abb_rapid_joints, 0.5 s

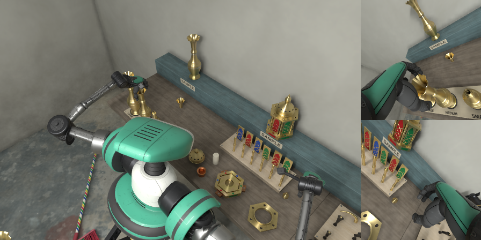R joints 84 90 -61 115 86 -64 15, 499 -367 172, 0 0 -100, 98 20 0, 39, tips 15 20 125, 24 74 126, 6 74 125, -10 40 66, -21 39 60. L joints 96 126 -66 128 82 -65 31, 355 521 228, 10 8 -99, -90 -41 -12, 74, tips 15 -2 124, 24 -91 125, 7 -91 125, -10 -41 64, -21 -39 58. Torso joints 189. Base. Camera -189 -515 1208, 42 55 -73, 75 -66 -7
T_ROB_R: MoveAbsJ [83.8,89.9,-61.4,114.7,85.5,-64.1,15.3], vmax, fine, tool0;
T_ROB_R: g_MoveTo 39.0;
T_ROB_R: Set_thumb [15.2,19.7,124.6];
T_ROB_R: Set_index [23.6,73.8,125.6];
T_ROB_R: Set_middle [6.4,73.5,125.2];
T_ROB_R: Set_ring [-10.1,40.4,66.4];
T_ROB_R: Set_little [-21.1,38.8,60.0];
T_ROB_L: MoveAbsJ [95.5,126.2,-65.9,128.3,81.8,-65.3,31.0], vmax, fine, tool0;
T_ROB_L: g_MoveTo 74.1;
T_ROB_L: Set_thumb [14.8,-1.9,124.1];
T_ROB_L: Set_index [24.1,-90.8,125.0];
T_ROB_L: Set_middle [6.6,-91.3,125.1];
T_ROB_L: Set_ring [-10.3,-41.0,63.9];
T_ROB_L: Set_little [-21.4,-39.3,57.8];
Set_torso [188.7];
Set_base [0.0,0.0,0.0];

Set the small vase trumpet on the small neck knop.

T_ROB_R: g_MoveTo 38.9;
T_ROB_R: Set_thumb [15.4,19.2,124.6];
T_ROB_R: Set_middle [6.3,73.3,125.2];
T_ROB_R: Set_ring [-10.3,40.8,65.4];
T_ROB_R: Set_little [-20.8,38.7,60.1];
T_ROB_L: MoveAbsJ [95.3,123.6,-59.2,125.2,85.4,-71.2,29.6], vmax, fine, tool0;
T_ROB_L: g_MoveTo 67.7;
T_ROB_L: Set_thumb [14.8,-6.0,124.1];
T_ROB_L: Set_index [24.1,-87.8,125.0];
T_ROB_L: Set_middle [6.6,-90.4,125.1];
T_ROB_L: Set_ring [-10.3,-39.8,65.9];
T_ROB_L: Set_little [-21.0,-38.9,59.1];
